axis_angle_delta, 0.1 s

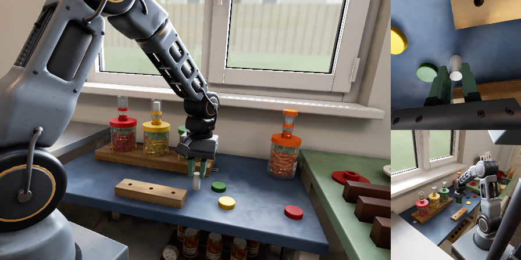R 442 -126 53, -1 0 -100, -18 98 0, 20. Base. Camera -116 -356 338, 88 38 -27, 41 -91 5

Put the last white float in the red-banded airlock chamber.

position: 0.0 0.0 0.1; gripper: 1.6
base: 0.0 0.0 0.0
